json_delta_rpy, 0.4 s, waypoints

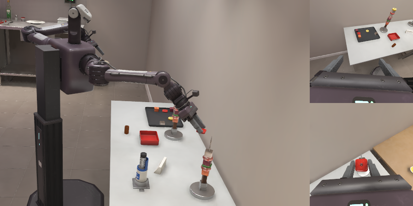R 256 -855 330, 37 -63 -68, -86 -50 0, 39. L 397 308 374, 47 -57 -67, -77 -63 0, 110. Base. Camera -775 -1714 950, 61 70 -37, 78 -62 10

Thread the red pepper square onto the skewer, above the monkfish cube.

{"right": {"position": {"x": 6.4, "y": -10.7, "z": 0.0}, "grip": 0.34}, "left": {"position": {"x": -0.2, "y": 0.3, "z": 0.0}, "rotation": {"roll": -0.1, "pitch": 0.0, "yaw": 0.0}}}
